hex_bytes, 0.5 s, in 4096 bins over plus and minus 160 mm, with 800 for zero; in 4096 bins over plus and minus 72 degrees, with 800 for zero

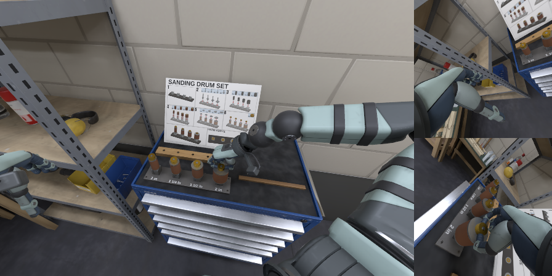R 49 450 327, 0 100 0, -94 0 33, 10, tips 10 23 90, 17 55 92, 5 37 56, -8 34 50. L -318 277 157, 0 100 1, 39 1 -92, 81, tips 13 10 103, 18 -89 104, 3 -89 105, -11 -90 102. Base. Camera 549, 0 68 73, 100 0 0

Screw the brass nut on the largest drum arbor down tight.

7FE7FC7FD801804944FFF8168387D280F7CF7C480080E7E08008177E18027FB801800800800000800800800800800800800800800800800800800800800
